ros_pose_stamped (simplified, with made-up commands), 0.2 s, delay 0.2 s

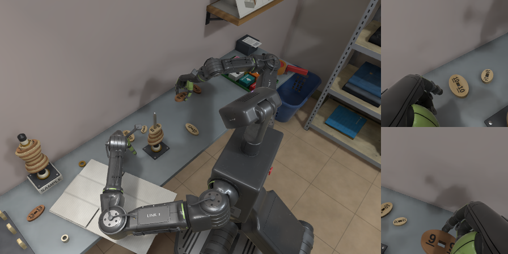R 419 -250 214, 11 34 -93, 95 -31 -1, 26, tips 15 19 124, 15 74 125, 6 45 63, -10 43 56, -22 41 51. L 534 33 77, -14 -34 -93, -92 39 -1, 65, tips 15 8 124, 15 -101 125, 6 -44 74, -10 -40 66, -22 -39 60. Base. Camera -46 650 1123, 27 -61 -74, -88 -47 6
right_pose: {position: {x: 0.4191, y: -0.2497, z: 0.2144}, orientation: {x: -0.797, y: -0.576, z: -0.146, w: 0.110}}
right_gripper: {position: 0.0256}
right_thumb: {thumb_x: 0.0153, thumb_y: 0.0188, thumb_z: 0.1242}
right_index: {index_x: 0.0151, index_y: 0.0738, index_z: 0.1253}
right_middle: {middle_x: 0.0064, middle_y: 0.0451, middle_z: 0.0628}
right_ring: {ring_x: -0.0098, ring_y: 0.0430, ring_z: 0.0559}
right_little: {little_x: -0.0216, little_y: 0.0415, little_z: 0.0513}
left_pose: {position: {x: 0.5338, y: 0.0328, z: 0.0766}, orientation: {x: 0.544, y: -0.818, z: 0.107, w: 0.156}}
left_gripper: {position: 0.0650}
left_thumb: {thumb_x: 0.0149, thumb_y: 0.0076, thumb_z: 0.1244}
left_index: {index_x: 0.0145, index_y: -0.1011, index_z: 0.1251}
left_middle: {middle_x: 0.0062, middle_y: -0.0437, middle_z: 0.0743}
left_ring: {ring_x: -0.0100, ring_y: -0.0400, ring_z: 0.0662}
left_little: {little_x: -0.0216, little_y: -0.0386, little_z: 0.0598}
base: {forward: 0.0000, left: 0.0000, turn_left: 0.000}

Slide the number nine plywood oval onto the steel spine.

right_pose: {position: {x: 0.4322, y: -0.1566, z: 0.2719}, orientation: {x: -0.785, y: -0.591, z: -0.147, w: 0.116}}
right_gripper: {position: 0.0105}
right_thumb: {thumb_x: 0.0161, thumb_y: 0.0303, thumb_z: 0.1223}
right_index: {index_x: 0.0163, index_y: 0.0623, index_z: 0.1235}
right_middle: {middle_x: 0.0064, middle_y: 0.0446, middle_z: 0.0635}
right_ring: {ring_x: -0.0099, ring_y: 0.0433, ring_z: 0.0557}
right_little: {little_x: -0.0210, little_y: 0.0410, little_z: 0.0517}
left_pose: {position: {x: 0.5336, y: 0.0328, z: 0.0764}, orientation: {x: 0.544, y: -0.818, z: 0.107, w: 0.157}}
left_gripper: {position: 0.0646}
left_thumb: {thumb_x: 0.0144, thumb_y: 0.0077, thumb_z: 0.1245}
left_index: {index_x: 0.0147, index_y: -0.1008, index_z: 0.1259}
left_middle: {middle_x: 0.0062, middle_y: -0.0437, middle_z: 0.0744}
left_little: {little_x: -0.0213, little_y: -0.0386, little_z: 0.0599}
base: {forward: 0.0000, left: 0.0002, turn_left: 0.000}
